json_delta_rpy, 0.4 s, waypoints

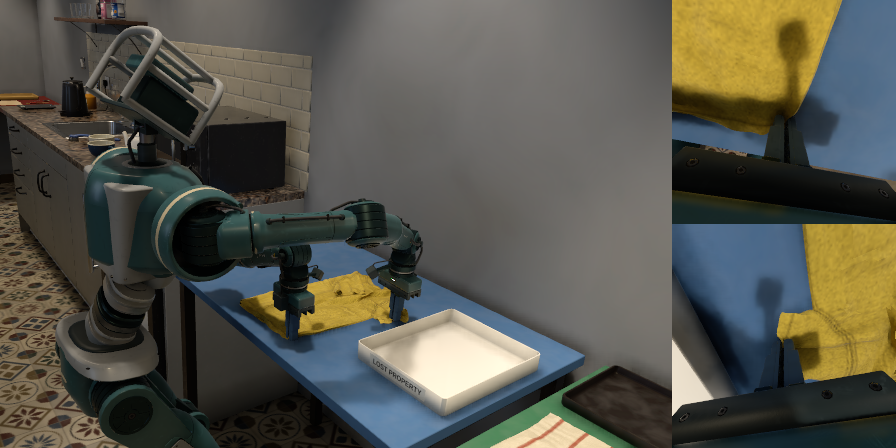R 579 -220 821, 0 6 -100, 0 100 6, 3. L 304 -152 814, 0 1 -100, 0 -100 -1, 3. Base. Camera -413 -1198 1507, 59 74 -31, 79 -61 5

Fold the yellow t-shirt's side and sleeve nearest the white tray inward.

{"right": {"position": {"x": 0.8, "y": -5.9, "z": 0.0}, "rotation": {"roll": 0.0, "pitch": 0.1, "yaw": 0.0}, "grip": 0.05}, "left": {"position": {"x": 0.2, "y": 0.2, "z": -1.8}, "rotation": {"roll": 0.1, "pitch": 0.0, "yaw": 0.0}, "grip": 0.05}}
